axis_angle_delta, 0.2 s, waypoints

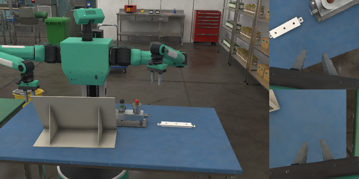R 422 -271 971, 0 1 -100, 0 -100 -1, 33. L 290 478 1072, 1 1 -100, -58 -81 -1, 41. Base. Camera 1964 462 1634, -94 -7 -34, -8 100 2

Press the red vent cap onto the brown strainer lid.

done
